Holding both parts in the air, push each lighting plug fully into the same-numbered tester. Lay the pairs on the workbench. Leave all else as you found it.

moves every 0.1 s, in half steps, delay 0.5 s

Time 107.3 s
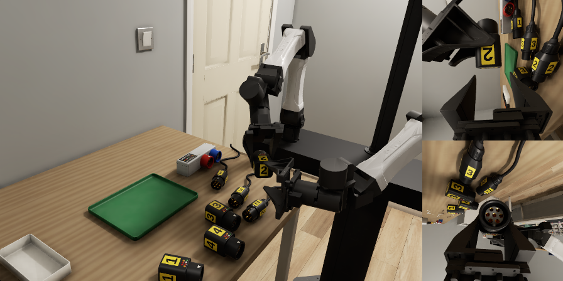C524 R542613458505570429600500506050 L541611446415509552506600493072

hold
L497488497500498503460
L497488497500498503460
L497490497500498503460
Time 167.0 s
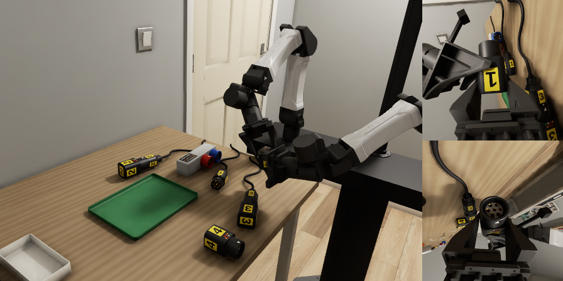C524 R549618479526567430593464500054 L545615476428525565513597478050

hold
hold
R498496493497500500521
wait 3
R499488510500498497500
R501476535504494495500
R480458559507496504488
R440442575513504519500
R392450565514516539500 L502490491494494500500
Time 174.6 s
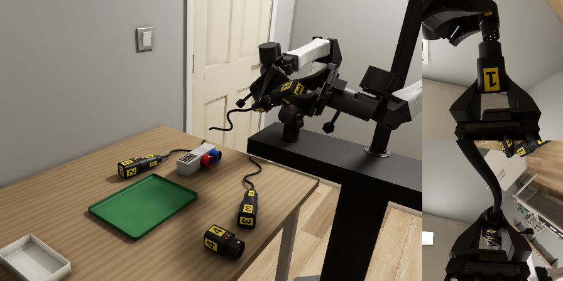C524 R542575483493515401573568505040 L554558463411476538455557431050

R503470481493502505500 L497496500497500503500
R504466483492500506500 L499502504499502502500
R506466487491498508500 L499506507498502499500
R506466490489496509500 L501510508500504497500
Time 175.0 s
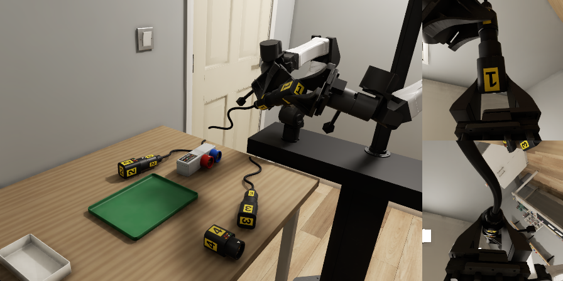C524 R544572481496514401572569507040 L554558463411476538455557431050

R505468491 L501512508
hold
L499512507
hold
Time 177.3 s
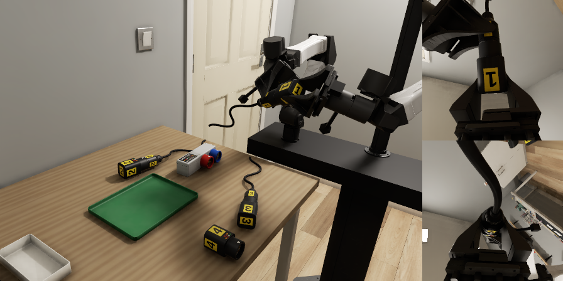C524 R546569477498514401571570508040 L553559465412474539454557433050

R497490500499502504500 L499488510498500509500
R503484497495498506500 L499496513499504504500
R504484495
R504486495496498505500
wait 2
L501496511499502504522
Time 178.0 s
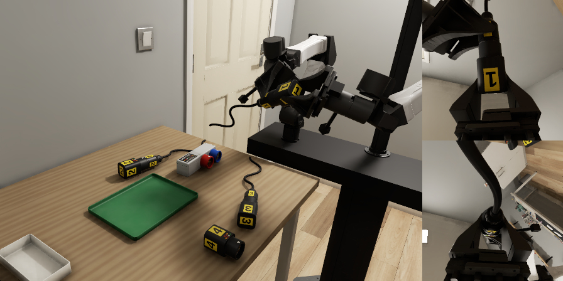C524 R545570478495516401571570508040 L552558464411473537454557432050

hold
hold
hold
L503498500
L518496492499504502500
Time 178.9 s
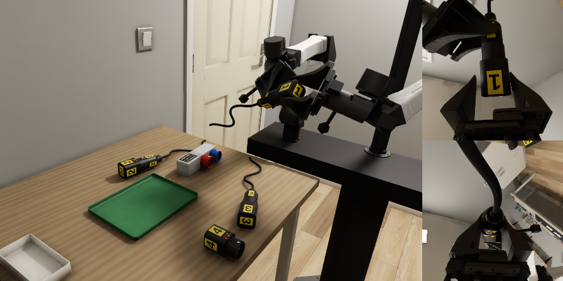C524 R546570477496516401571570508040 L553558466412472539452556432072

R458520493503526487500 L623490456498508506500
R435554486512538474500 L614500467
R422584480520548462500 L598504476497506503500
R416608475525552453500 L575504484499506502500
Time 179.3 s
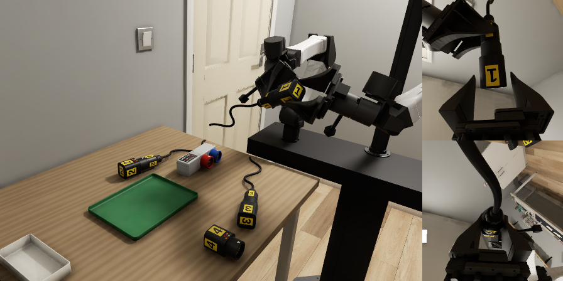C524 R546570477496516401571570508040 L558559462412473539453557432075

R417622473528554450500 L555502489499504502500
R422634474532556445500 L534498495
R426642475535554445500
R428640477535554445500
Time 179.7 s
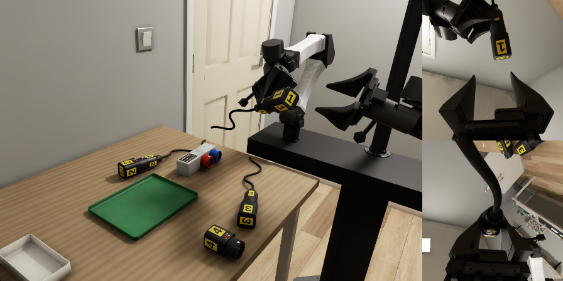C524 R542576476489522403577563506040 L574559452412473538453557432075

R429638478533550447500
R433630479531546453500
R440620477524538460500
R449604477515530473500
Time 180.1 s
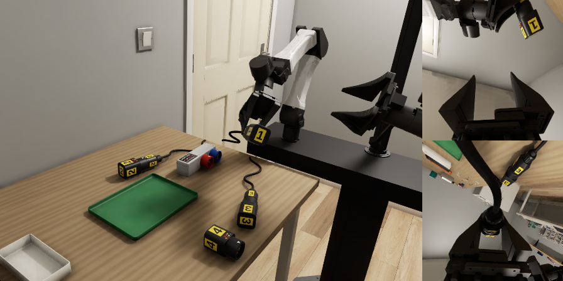C524 R532598473478545414592539497040 L582561450412473539453557432075

R459588474
R472576481
R479560482
R483544486493504505500
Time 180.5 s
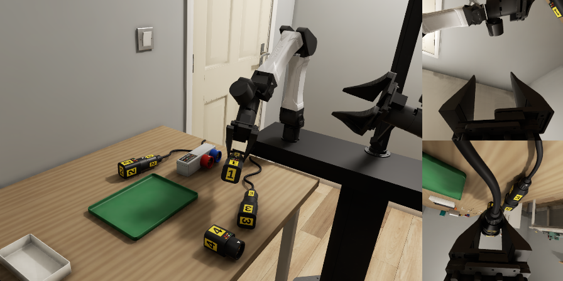C524 R521619469475566429597517481040 L582561450412473539453556432075

R488532489493504505500
R488516489493502505500
hold
R488496487493502505500
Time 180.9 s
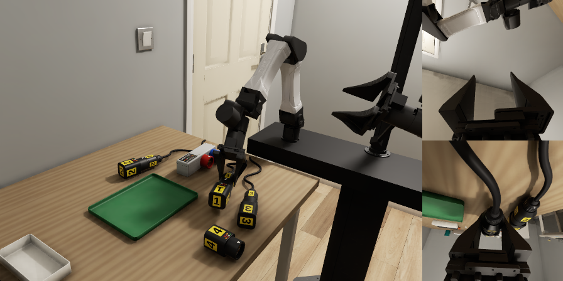C524 R518634468477575438596508474040 L582561450412473539453556432075

R488492487
hold
R489490488493502505518
hold
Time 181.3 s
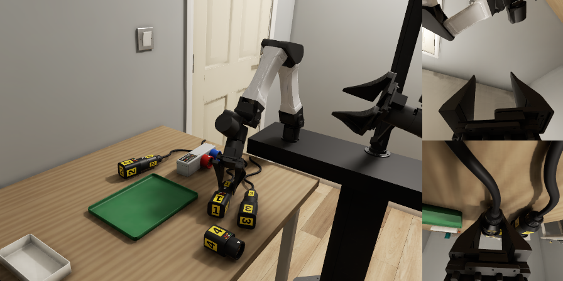C524 R518642468477575439596507473040 L582561450412473539453556432075

hold
R492494493
R497494500500502500517
R512486523507500495500
R525468548514500491500
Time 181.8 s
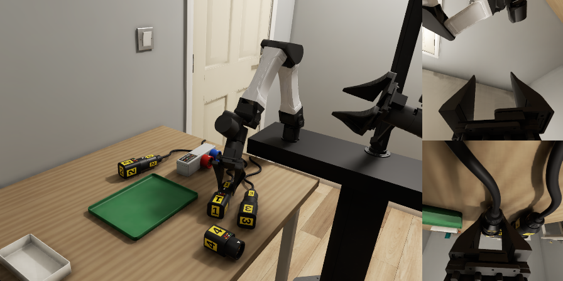C524 R517642468477575438596507472047 L582561450412473539453556432075

R531436562515498489500
R533414566
R531406559511498491500
R525410548507496495500
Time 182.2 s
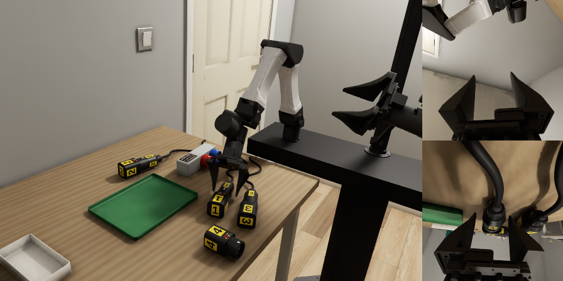C524 R516641467475574437596508472069 L582561450412473539453556432075

R521428534504498495500
R516448524503498497500
R512470516
hold
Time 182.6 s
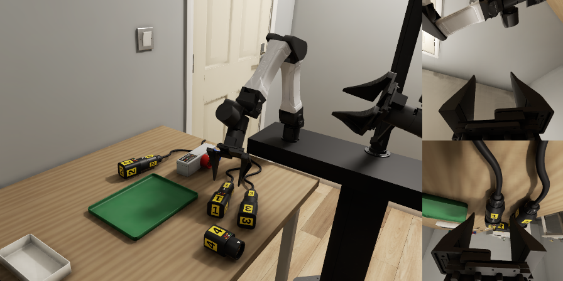C524 R517634471475575438595508471075 L582561450412473539453556432075

R508496507
hold
hold
hold
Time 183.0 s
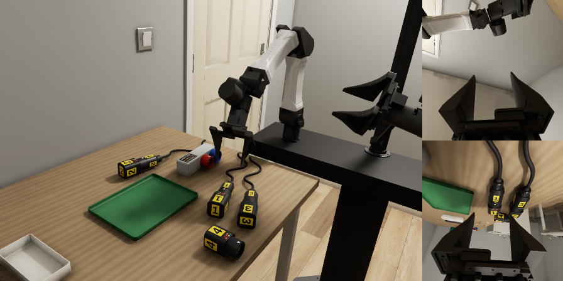C524 R519619476475575439595509471075 L582561450412473539453556432075

hold
hold
hold
hold
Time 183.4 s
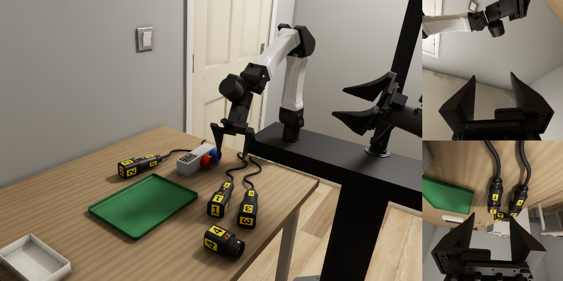C524 R520617477476576439595508471075 L582561450412473539453556432075

hold
hold
hold
hold
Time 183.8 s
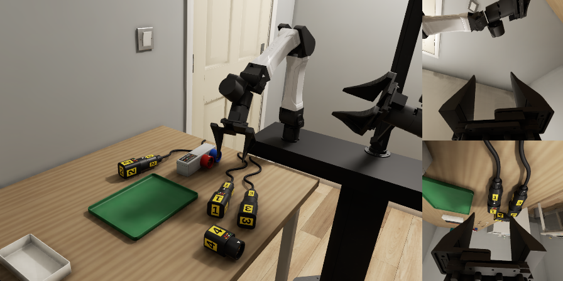C524 R520617478476576440595508471075 L582561450412473539453556432075

hold
hold
hold
hold
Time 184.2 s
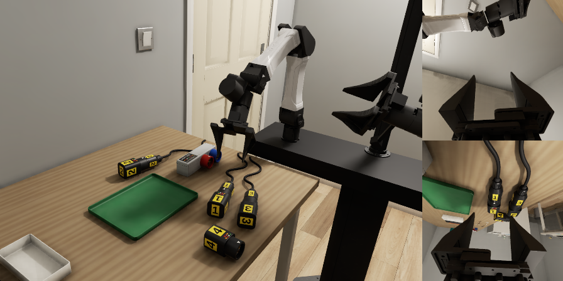C524 R520617478476576440595508471075 L582561450412473539453556432075

done
